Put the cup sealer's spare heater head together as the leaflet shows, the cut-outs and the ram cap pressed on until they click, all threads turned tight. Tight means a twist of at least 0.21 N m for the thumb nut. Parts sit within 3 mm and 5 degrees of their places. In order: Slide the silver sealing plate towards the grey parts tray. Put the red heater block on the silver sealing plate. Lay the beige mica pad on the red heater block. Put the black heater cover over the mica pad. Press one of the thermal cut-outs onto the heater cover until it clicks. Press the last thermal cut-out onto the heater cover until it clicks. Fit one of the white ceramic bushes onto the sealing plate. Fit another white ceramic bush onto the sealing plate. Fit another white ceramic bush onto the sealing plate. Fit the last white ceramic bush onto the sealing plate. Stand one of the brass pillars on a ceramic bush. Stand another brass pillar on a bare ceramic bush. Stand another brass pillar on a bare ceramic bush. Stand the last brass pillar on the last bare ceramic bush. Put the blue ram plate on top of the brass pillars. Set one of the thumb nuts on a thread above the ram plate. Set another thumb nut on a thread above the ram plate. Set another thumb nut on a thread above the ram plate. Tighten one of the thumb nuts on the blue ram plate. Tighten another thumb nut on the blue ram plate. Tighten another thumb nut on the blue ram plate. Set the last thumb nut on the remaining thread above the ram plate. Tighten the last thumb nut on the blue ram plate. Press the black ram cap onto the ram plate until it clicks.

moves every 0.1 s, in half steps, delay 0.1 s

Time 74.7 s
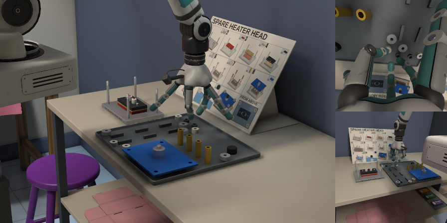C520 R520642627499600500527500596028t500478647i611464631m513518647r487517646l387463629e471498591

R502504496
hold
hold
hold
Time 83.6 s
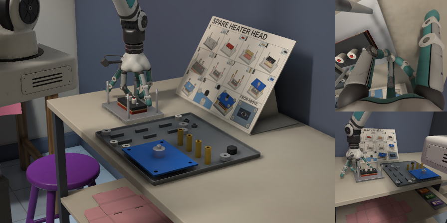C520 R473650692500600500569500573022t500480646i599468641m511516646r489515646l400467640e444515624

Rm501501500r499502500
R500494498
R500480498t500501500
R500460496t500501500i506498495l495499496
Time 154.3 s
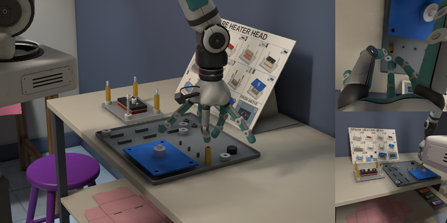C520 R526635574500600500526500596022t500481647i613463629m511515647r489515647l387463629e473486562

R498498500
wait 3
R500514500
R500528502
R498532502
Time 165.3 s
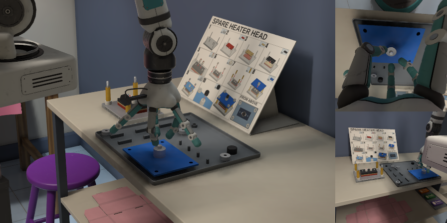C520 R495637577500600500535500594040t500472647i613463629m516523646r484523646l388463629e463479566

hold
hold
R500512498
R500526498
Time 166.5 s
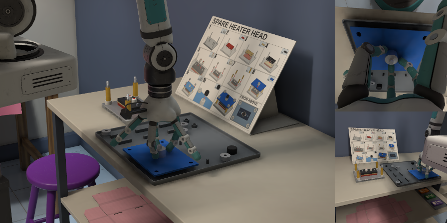C520 R495646577500600500535500594040t500472647i613463629m516523646r484523646l388463629e470485568

Rt500502500m500499501r500499500
Rt500506500m498496501r502496500
Rt500509500m496494500r505493500
Rt500511500m494492500r506491500
Rt500506500m496495500r506491500
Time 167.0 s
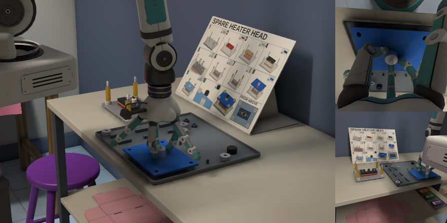C520 R495646577500600500535500594030t500478647i613463629m514519647r486519647l388463629e470485568

Rt500505496m497496497r502497497
Rt500515490i497501502m492489492r507490492l502501502
Rt500523485i494502505m488484487r512484487l506502505
R500496498t500524485i494502505m487483488r513483488l507503506
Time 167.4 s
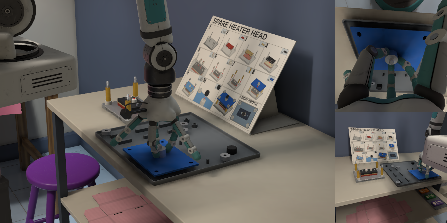C520 R495647577500600500535500594027t500480647i611464631m513517647r487518647l388463630e470485568

R500488500i494502505r512483488l506502505
R498476502i494502505m488483488l506502505
R495462510i494502505l506502505
R493448522i494502504r513483488l506502504
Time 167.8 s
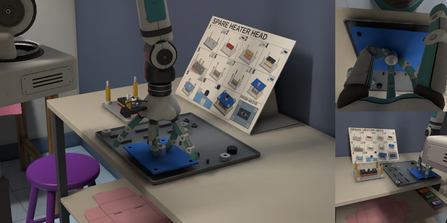C520 R495644577500600500535500594026t500480646i604466637m512518646r487517646l396466637e467482568

R489438547i494502504
R482436571
R477446589i495502503l504501503
R476456598i495502503l506502503
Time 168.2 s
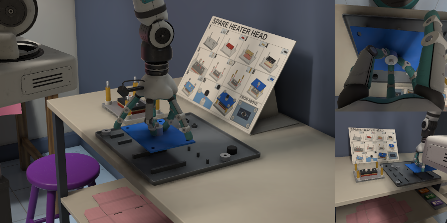C520 R492631589500600500535500594026t500480646i597468641m512517646r487517646l401468640e454475572

R476464602l504501502
R476470604i497501502l500500499
R474476606l502501501
R474480606l504501502
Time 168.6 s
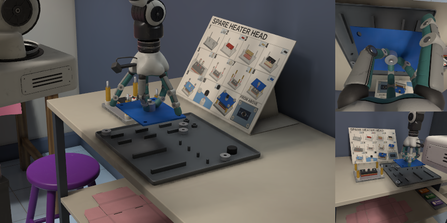C520 R486625611501600499535500594026t500480646i593470644m512517646r487517646l405469642e446474580

R474484606
R476486608i501500499
R476490608l502501501
R474492608
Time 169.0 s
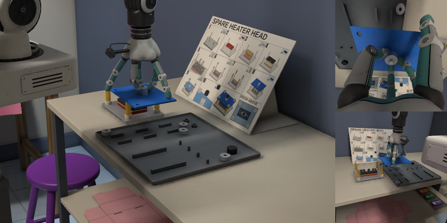C520 R480622634500600499535500594026t500480646i592470644m512517646r487517646l409470645e443477589

R474496606i498500500
R476498604
R478504595i497501501
R481508583
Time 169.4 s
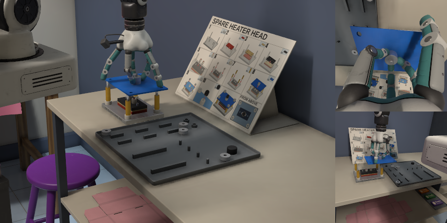C520 R474622657500600499535500594026t500480646i591470644m512517646r487517646l410471645e441483600

R485512559
R492512537
R497506514
R498500502
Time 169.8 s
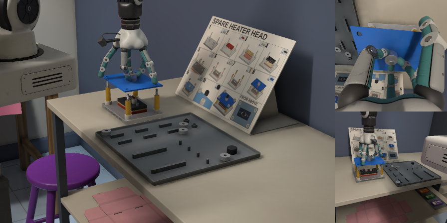C520 R471625669500600500535500594026t500480646i590471645m512517646r487517646l410471645e441488606

hold
hold
hold
hold
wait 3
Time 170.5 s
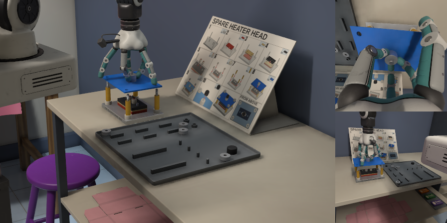C520 R471626669500600500535500594026t500480646i590471645m512517646r487517646l410471645e441488606

R502500496500496500500
R502504496
R502506498500496500500
R500508498
R500508498
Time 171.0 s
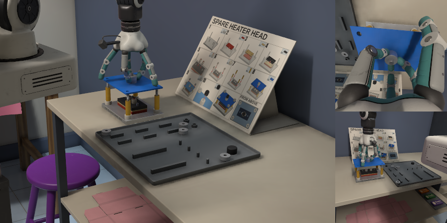C520 R472627669500600500532500595026t500480646i590471645m512517646r487517646l410471645e441489607

R500508498
R500508498
R500508496
hold
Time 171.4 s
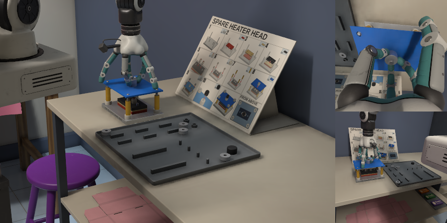C520 R472630669500600500532500595026t500480646i590471645m512517646r487517646l410471645e442491609

hold
R500496498
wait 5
Rm489482488r513483487
hold
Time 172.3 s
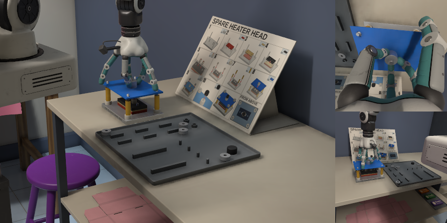C520 R472631669500600500532500595026t500480646i590471645m512517646r487517646l410471645e442491609

R500498496
R500500496
R500502496
R500500498
